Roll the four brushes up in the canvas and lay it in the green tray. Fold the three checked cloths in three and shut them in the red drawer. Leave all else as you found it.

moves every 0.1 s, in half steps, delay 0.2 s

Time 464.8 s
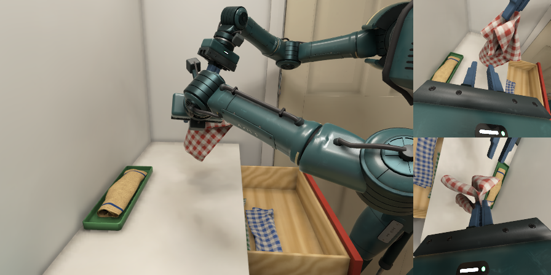C519 R497530447462589473428454449002e570508507 L489542420484543589598514511024e556535324

L499516512514508523500
L499514512514508523500
L499514512512510525500
L501512512512510525500
L501512512512510525500
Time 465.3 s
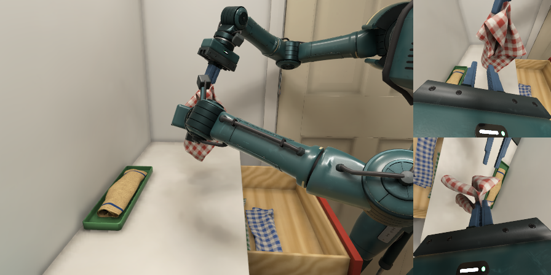C519 R497530447462589473428454449002e570508507 L489546423483528595593536506024e560543329

L501514512514510525500
L501514512514508525500
L501514514512508523500
L500510522508506517500
L497508530505504511500
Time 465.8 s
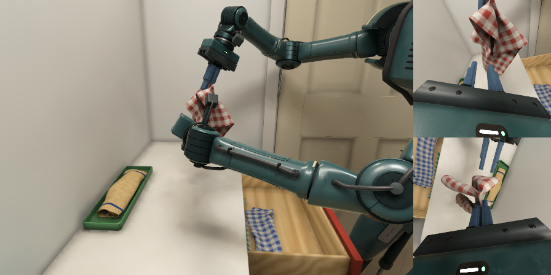C519 R497530447462589473428454449002e570508507 L489550427487512598582557504024e563548337

L496504538
L496502542500500502500
L496504542
L494504538
L495502530
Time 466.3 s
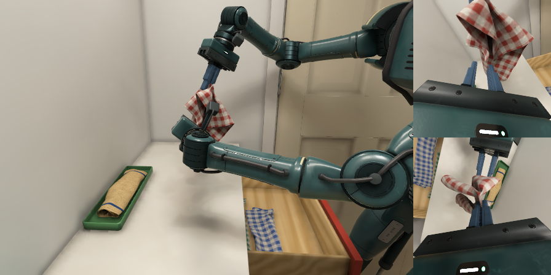C519 R497530447462589473428454449002e570508507 L488552435490506599577564504024e561547346

L498500520
L499502510
hold
L500500500
hold
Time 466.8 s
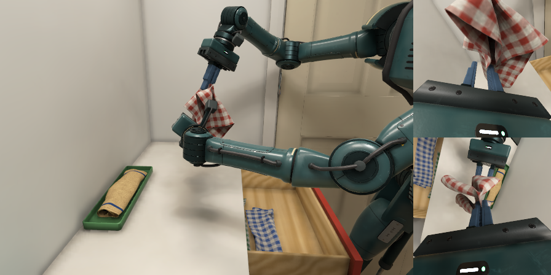C519 R497530447462589473428454449002e570508507 L488552443490507599577564504024e560545353

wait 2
L502498498
L504494498
L508492501
L510490501
L510490501e502504484
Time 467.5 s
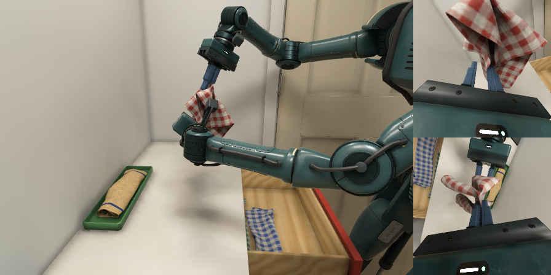C519 R497530447462589473428454449002e570508507 L488551442489507599577564504024e560546352

L510490501e501502486
L508490499
L506492501
L504494500
hold
